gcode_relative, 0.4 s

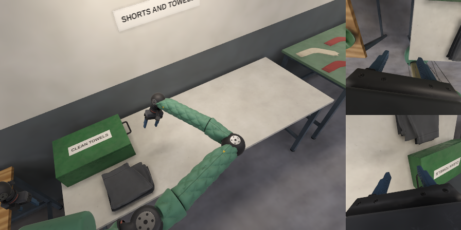R 657 -475 291, 1 43 -90, 1 90 43, 71. L 511 302 281, 0 1 -100, -19 -98 -1, 76. Base. Camera -201 -329 1317, 62 -23 -75, -46 -88 -11

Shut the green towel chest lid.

T1 G91 G1 X-70.2 Y1.2 Z23.6 A-4.8 B0.1 C0.0 S73.9
T2 G91 G1 X-0.3 Y-0.1 Z0.2
